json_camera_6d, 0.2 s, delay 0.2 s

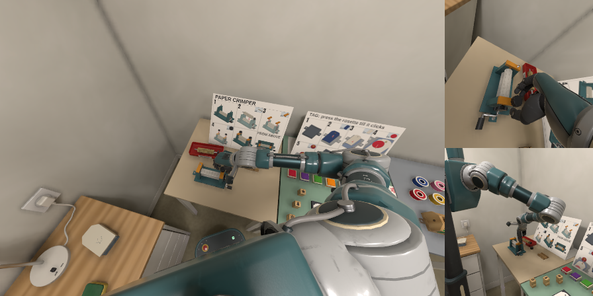R 2 105 732, 2 54 84, -84 -45 30, 34, tips 15 22 124, 24 71 126, 6 71 125, -10 41 66, -22 40 59. Base. Head -17 57. Camera 779, 0 -54 -84
{"arm": {"position": [0.002, 0.105, 0.732], "rotation": [-0.541, 0.714, -0.445, -0.841, -0.449, 0.302], "gripper": 0.034, "thumb": [0.015, 0.022, 0.124], "index": [0.024, 0.071, 0.126], "middle": [0.006, 0.071, 0.125], "ring": [-0.010, 0.041, 0.066], "little": [-0.022, 0.040, 0.059]}, "base": [0.000, 0.000, 0.000], "head": [-0.294, 1.000]}

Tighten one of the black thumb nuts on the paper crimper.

{"arm": {"position": [0.003, 0.102, 0.733], "rotation": [-0.011, 0.844, -0.536, -1.000, -0.006, 0.011], "gripper": 0.034, "thumb": [0.015, 0.022, 0.124], "index": [0.024, 0.070, 0.126], "middle": [0.006, 0.072, 0.125], "ring": [-0.010, 0.041, 0.066], "little": [-0.021, 0.040, 0.058]}, "base": [0.000, 0.000, 0.000], "head": [-0.293, 0.999]}
